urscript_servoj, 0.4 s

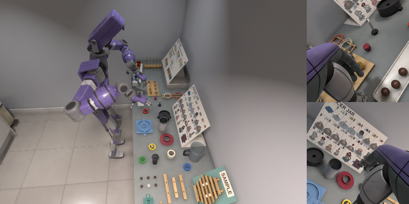R joints 110 110 -82 134 -95 74 -155, 292 -390 1193, 0 0 -100, 100 0 0, 96, tips 15 -12 123, 21 106 124, 4 106 125, -13 107 122. L joints 53 57 -81 136 22 -66 61, 319 107 953, 0 0 -100, -91 42 0, 30, tips 14 -25 125, 24 -69 126, 6 -69 125, -10 -40 66. Torso joints 538. Base. Camera 267 -1187 2070, 9 69 -72, 100 -9 4
servoj([1.9284, 1.9168, -1.4340, 2.3356, -1.6538, 1.2865, -2.7006]) # right
rq_move(0) # right
set_thumb([0.015, -0.012, 0.123]) # right
set_index([0.021, 0.106, 0.124]) # right
set_middle([0.004, 0.106, 0.125]) # right
set_ring([-0.013, 0.107, 0.122]) # right
servoj([0.9324, 1.0027, -1.4105, 2.3774, 0.3790, -1.1558, 1.0616]) # left
rq_move(177) # left
set_thumb([0.014, -0.025, 0.125]) # left
set_index([0.024, -0.069, 0.126]) # left
set_middle([0.006, -0.069, 0.125]) # left
set_ring([-0.010, -0.040, 0.066]) # left
set_torso([0.538])
set_base([0.000, 0.000, 0.0000])

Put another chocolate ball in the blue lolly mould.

servoj([0.8906, 0.7313, -1.4688, 2.3406, 0.2413, -1.3666, 1.1530]) # left
set_thumb([0.015, -0.024, 0.125]) # left
set_middle([0.006, -0.068, 0.125]) # left
